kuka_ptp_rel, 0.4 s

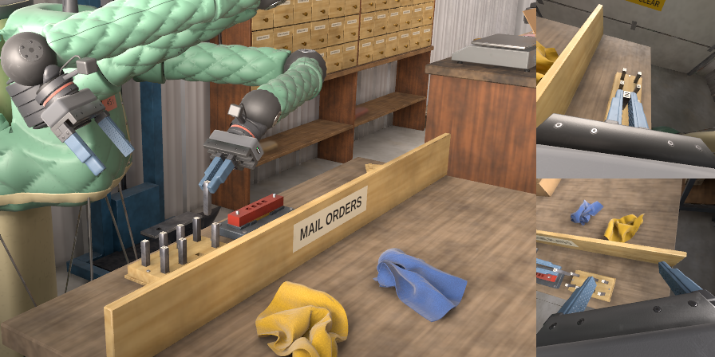R joints 118 -1 79 142 -84 -104 45, 343 -631 283, 66 -10 -74, -12 -99 3, 110. L joints 88 4 -90 106 -69 40 -28, 466 -404 162, -41 -71 -58, -87 50 0, 11. Torso joints 570. Base. Camera 709 -1787 653, -9 94 -32, 100 10 2

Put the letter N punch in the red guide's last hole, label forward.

R: PTP_REL {A1 -0.21, A2 0.39, A3 0.58, A4 0.05, A5 0.50, A6 0.06, A7 -0.38}
L: PTP_REL {A1 -1.80, A2 9.23, A3 1.82, A4 4.78, A5 2.83, A6 3.58, A7 -5.04}
L: GRIP(0.0)
SET_torso({t1 4.4})
